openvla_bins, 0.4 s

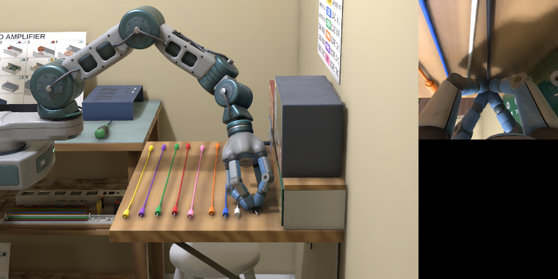R 98 140 1560, 15 93 -33, 76 -33 -56, 4, tips 0 -14 155, 15 0 155, 0 9 153, -8 0 153. Base. Camera 604, -2 -96 -29

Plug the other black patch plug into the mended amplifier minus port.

128 126 128 128 128 128 0 128 128 128 128 128 128 128 128 128 128 128 128 128 128 128
